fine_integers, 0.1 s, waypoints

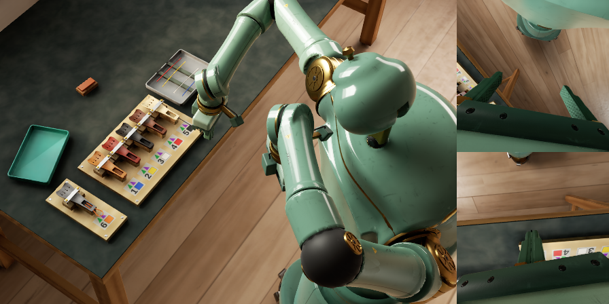R 359 -371 37, 5 -3 -100, 65 76 1, 0. L 285 -19 292, 0 0 -100, 0 100 0, 110. Camera 591 665 1472, -15 -55 -82, -97 26 1
35891,-37118,3700,10732,28924,-205,0,28497,-1895,29166,16,-31406,-16,11000

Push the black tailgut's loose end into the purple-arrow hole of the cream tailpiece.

36231,-37410,3700,10860,28862,-214,0,28474,-1889,29178,16,-31411,-12,11000
